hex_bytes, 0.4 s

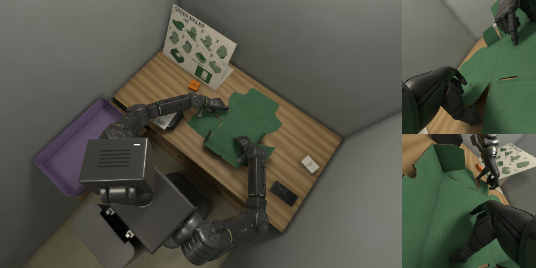R 211 1193 327, 0 100 1, -39 -1 92, 62, tips 13 -13 102, 13 88 104, 5 37 62, -9 34 56, -18 33 50. L 122 1184 530, 34 94 2, -94 34 -5, 29, tips 13 -11 90, 13 -68 91, 5 -37 62, -8 -34 56, -18 -32 50. Base. Camera 1223, 1 95 32, 100 -1 0

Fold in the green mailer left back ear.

8008008008008008006A57FC80E80B8008008008008008008008008008008008009A85C278B8898017FCA4C800800800800800800800800800800800800800800800800800800
